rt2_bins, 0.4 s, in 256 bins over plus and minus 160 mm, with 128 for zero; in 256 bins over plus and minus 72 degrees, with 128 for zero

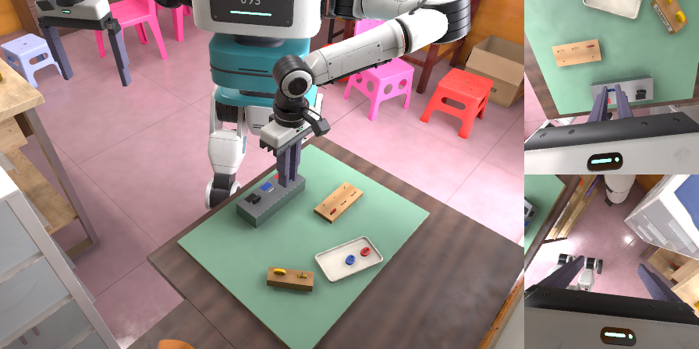R 390 -297 270, 0 0 -100, 0 -100 0, 128. L 449 144 93, 0 1 -100, 84 -55 -1, 18. Base. Camera 1078 211 728, -70 -14 -70, -19 98 0

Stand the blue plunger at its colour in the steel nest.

0 128 128 128 128 128 128 0 134 104 116 128 128 128 235 128 128 128
